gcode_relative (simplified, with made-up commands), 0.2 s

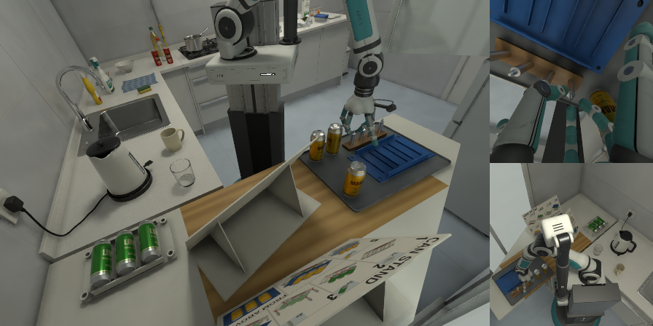R 140 463 95, 0 -1 -100, 20 -98 1, 27, tips 0 -21 147, 112 -36 130, 12 17 146, -13 17 146, -112 -36 130. Camera 942 301 637, -69 -28 -67, -26 96 -13

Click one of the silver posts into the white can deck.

G91 G1 X0.1 Y-0.3 Z-16.9 A0.0 B0.0 C0.0 S26.9
